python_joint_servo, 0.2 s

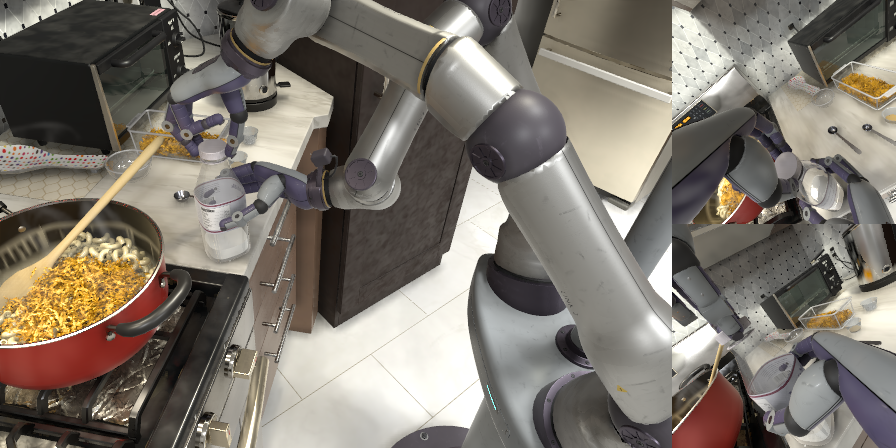R joints -28 33 119 51 -59 35, 591 -100 88, 82 46 -35, 49 -87 1, 61, tips 17 14 137, 26 91 138, 5 91 138, -15 91 133. L joints -45 50 50 -37 65 41, 592 -105 201, -1 -1 -100, -99 15 0, 33, tips 15 -26 136, 25 -75 138, 5 -76 137, -11 -28 71. Camera 432 522 579, -3 -77 -64, -100 0 6
right.servo_j([-0.495, 0.572, 2.080, 0.888, -1.026, 0.608])
right.gripper.move(0.061)
right.move_thumb(0.017, 0.014, 0.137)
right.move_index(0.026, 0.091, 0.138)
right.move_middle(0.005, 0.091, 0.138)
right.move_ring(-0.015, 0.091, 0.133)
left.servo_j([-0.782, 0.873, 0.869, -0.644, 1.137, 0.714])
left.gripper.move(0.033)
left.move_thumb(0.015, -0.026, 0.136)
left.move_index(0.025, -0.075, 0.138)
left.move_middle(0.005, -0.076, 0.137)
left.move_ring(-0.011, -0.028, 0.071)

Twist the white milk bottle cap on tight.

right.servo_j([-0.494, 0.571, 2.080, 0.889, -1.024, 0.608])
right.gripper.move(0.045)
right.move_thumb(0.018, 0.027, 0.136)
right.move_index(0.027, 0.085, 0.138)
right.move_middle(0.005, 0.086, 0.137)
right.move_ring(-0.016, 0.089, 0.133)
left.servo_j([-0.780, 0.868, 0.890, -0.648, 1.124, 0.723])
left.gripper.move(0.018)
left.move_thumb(0.017, -0.046, 0.131)
left.move_index(0.025, -0.065, 0.136)
left.move_middle(0.005, -0.068, 0.135)
left.move_ring(-0.011, -0.028, 0.070)
